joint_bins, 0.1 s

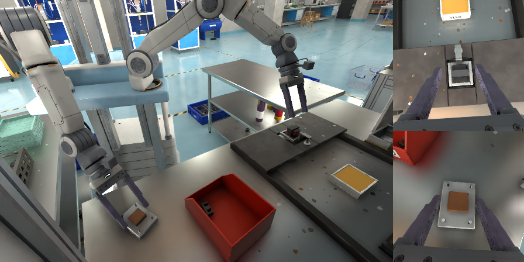R joints -29 55 103 149 22 17, 768 144 35, 46 48 -74, 72 -69 0, 64. L joints 75 49 76 36 42 102, 532 740 152, 46 17 -87, 35 -94 0, 60. Torso joints 807. Camera 1108 290 521, -82 9 -57, 15 99 -5

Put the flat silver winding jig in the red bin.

128 128 128 128 128 128 203 128 128 128 128 128 128 192 128
